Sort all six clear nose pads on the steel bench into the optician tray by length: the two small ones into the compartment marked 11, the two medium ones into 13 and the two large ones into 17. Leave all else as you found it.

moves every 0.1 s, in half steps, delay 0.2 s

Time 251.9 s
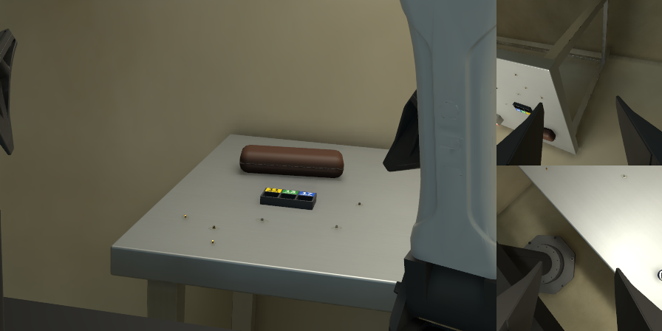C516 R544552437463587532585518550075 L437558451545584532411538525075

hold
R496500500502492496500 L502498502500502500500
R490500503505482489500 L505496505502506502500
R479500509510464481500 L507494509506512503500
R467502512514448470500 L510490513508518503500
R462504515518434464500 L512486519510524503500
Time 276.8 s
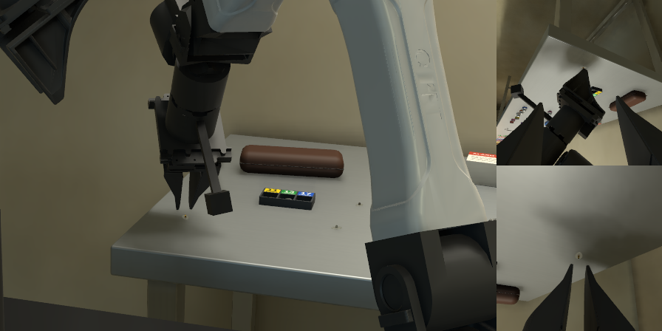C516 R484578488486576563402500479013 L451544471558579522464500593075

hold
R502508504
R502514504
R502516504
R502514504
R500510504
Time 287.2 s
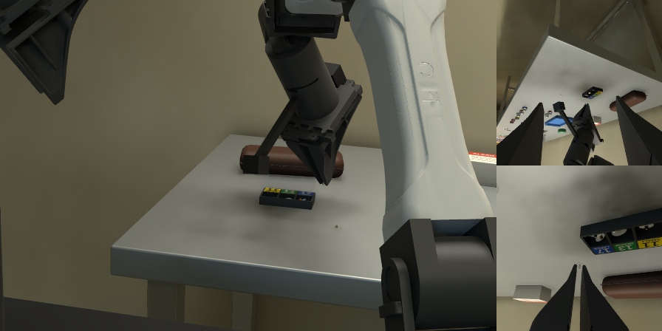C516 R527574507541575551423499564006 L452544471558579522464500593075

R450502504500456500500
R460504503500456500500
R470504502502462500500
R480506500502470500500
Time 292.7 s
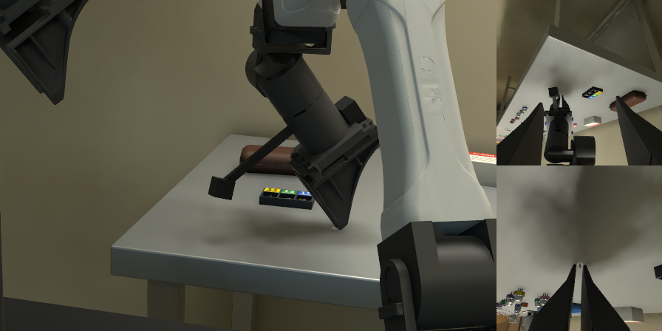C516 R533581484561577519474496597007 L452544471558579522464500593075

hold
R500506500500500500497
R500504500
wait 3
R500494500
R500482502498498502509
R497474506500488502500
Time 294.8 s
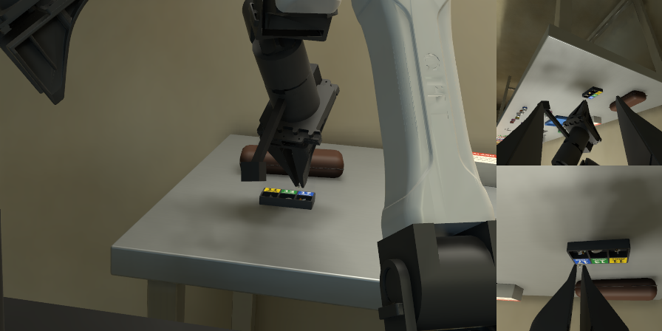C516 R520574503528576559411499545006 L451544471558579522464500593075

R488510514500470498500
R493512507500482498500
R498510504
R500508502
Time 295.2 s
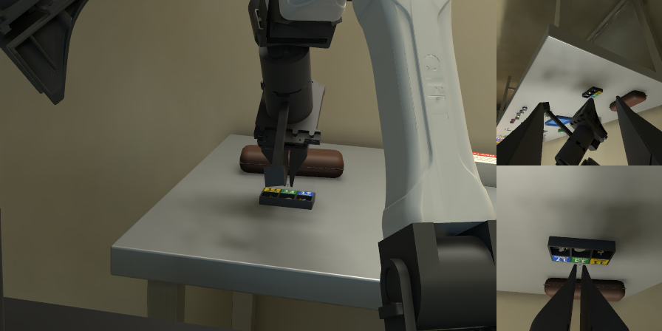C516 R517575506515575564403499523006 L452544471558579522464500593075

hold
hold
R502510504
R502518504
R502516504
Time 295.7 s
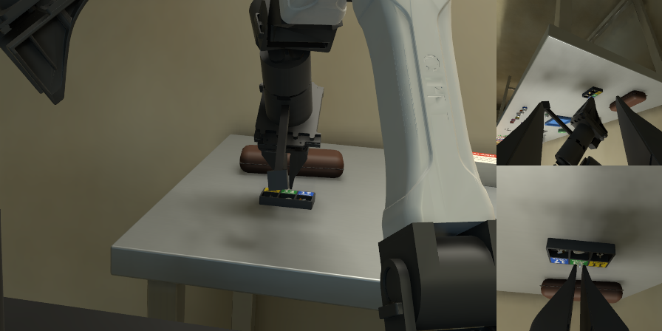C516 R517576506514575564402500521006 L452544471558579522464500593075

R500512502
R500508502
R498508502500498500510
R498506502500498500503
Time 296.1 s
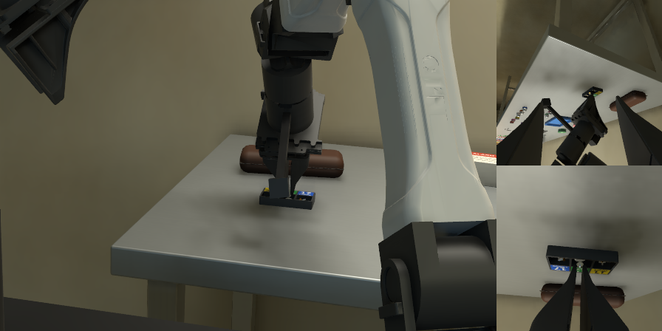C516 R518578507514575564402500522006 L452544471558579522464500593075

R500504500498500500497
hold
hold
R498502500500498500497
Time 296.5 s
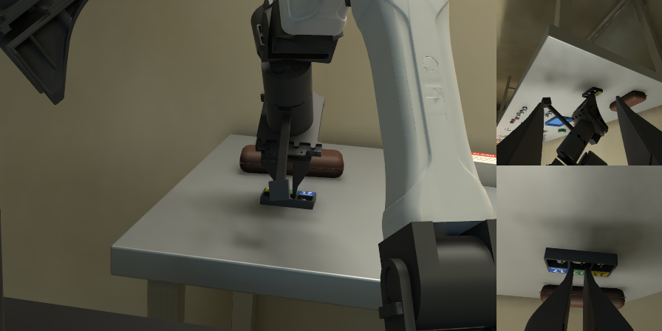C516 R518579507514575564402500522011 L452544471558579522464500593075

hold
hold
R500504498500500502503
hold
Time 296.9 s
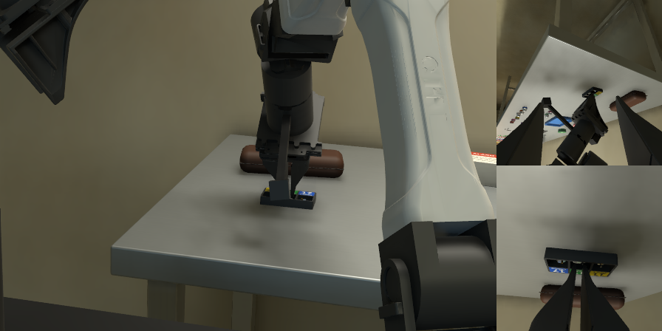C516 R518579507514575564402500521006 L452544471558579522464500593075

hold
R498490500
R498476498498498500500
R498454496496490500500
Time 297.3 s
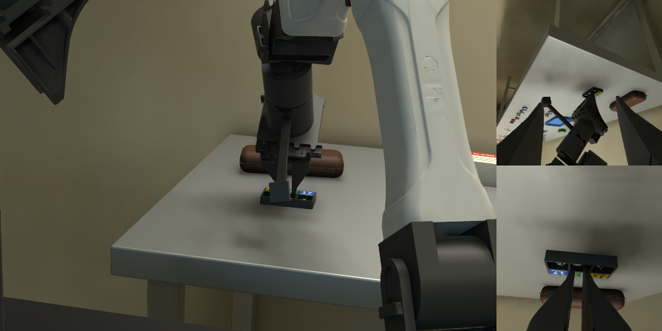C516 R518579507514575565402499521009 L452544471558579522464500593075

R499436490492482501540
R501420474490476501540
R505410455490476499540
R509406440490474499538
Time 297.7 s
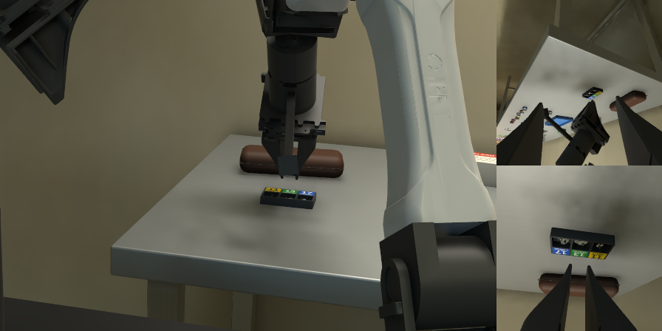C516 R518568505508578562401500512037 L452544471558579522464500593075

R512410432490474499500
R513420426488474499500
R515430426488476499500
R512444432490478501500
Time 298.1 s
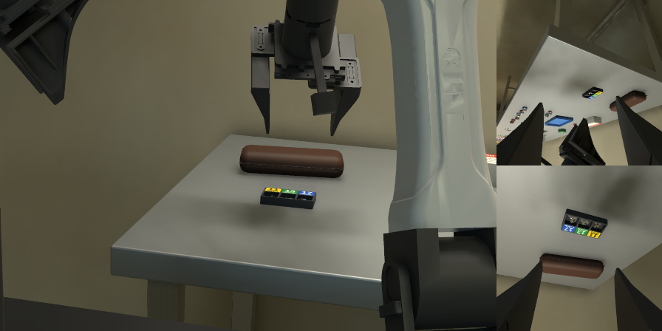C516 R519554495499581558400501498075 L452544471558579522464500593075

R509456444492482501500
R506474465
hold
R499496494500498500500
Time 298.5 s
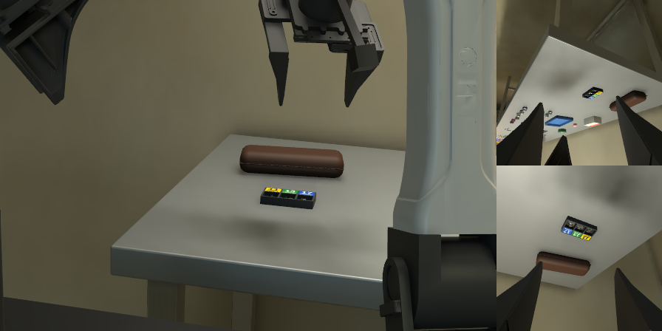C516 R522544483492585553401500485075 L452544471558579522464500593075

hold
hold
hold
hold
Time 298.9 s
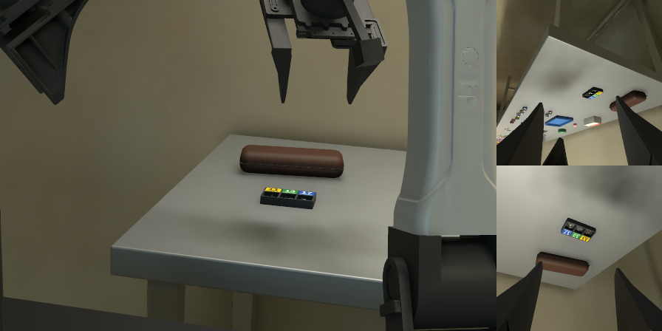C516 R522543482492585552401500485075 L452544471558579522464500593075

hold
hold
hold
hold
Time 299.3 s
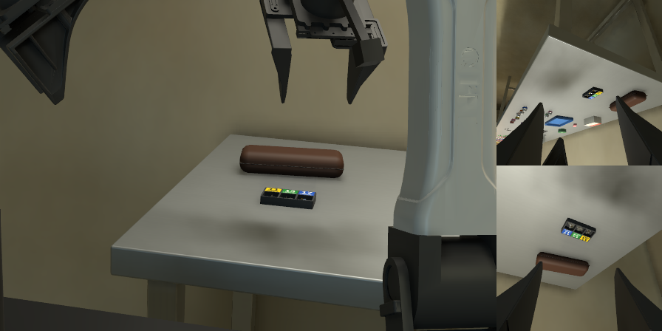C516 R522543482492585552401500485075 L452544471558579522464500593075

hold
hold
hold
hold
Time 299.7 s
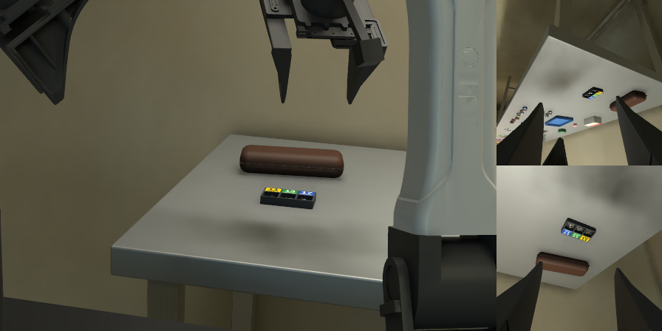C516 R522543482492585552401500485075 L452544471558579522464500593075

done
